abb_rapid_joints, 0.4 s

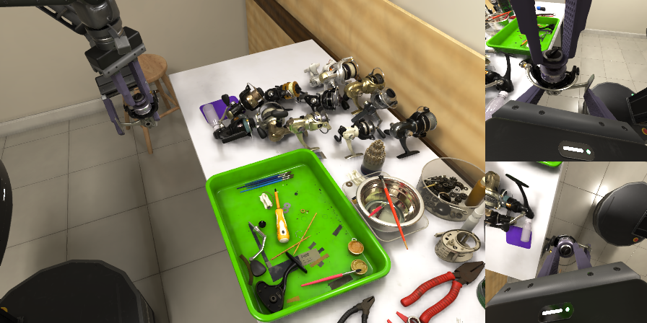R joints -61 58 -34 69 16 66 90, 504 182 197, 6 9 -99, -85 -52 -10, 34. L joints 25 32 -2 106 37 58 33, 483 195 106, 9 -77 -63, -99 1 -15, 87. Torso joints 525. Camera 554 -554 660, 17 67 -72, 94 -33 -8
T_ROB_R: MoveAbsJ [-61.2,58.2,-34.1,69.3,16.1,65.5,90.1], vmax, fine, tool0;
T_ROB_R: g_MoveTo 33.5;
T_ROB_L: MoveAbsJ [25.0,31.6,-2.1,105.8,36.7,58.4,33.5], vmax, fine, tool0;
T_ROB_L: g_MoveTo 87.1;
Set_torso [524.7];

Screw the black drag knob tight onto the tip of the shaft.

T_ROB_R: MoveAbsJ [-55.8,55.5,-24.0,69.5,6.6,64.3,45.1], vmax, fine, tool0;
T_ROB_L: MoveAbsJ [25.0,31.6,-2.1,105.8,36.6,58.4,33.4], vmax, fine, tool0;
T_ROB_L: g_MoveTo 77.9;
